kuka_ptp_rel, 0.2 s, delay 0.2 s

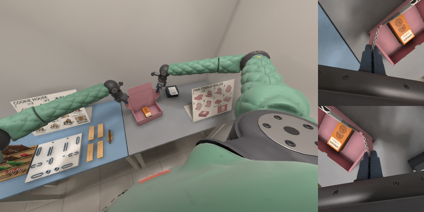R joints 76 64 -97 104 85 -56 -10, 744 -366 192, 13 26 -96, 76 -64 -7, 2. L joints 71 26 -90 99 68 -67 24, 747 -86 193, 12 -27 -96, -79 -61 7, 2. Torso joints 924. Base. Head -29 50. Camera 132 -42 828, 55 -31 -77, -49 -87 0

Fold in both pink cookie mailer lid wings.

R: PTP_REL {A1 0.51, A2 -0.17, A3 -0.78, A4 1.62, A5 -4.22, A6 -0.47, A7 11.31}
R: GRIP(0.0)
L: PTP_REL {A1 -0.03, A2 -0.76, A3 -0.28, A4 0.83, A5 -3.06, A6 -1.87, A7 9.75}
L: GRIP(0.0)
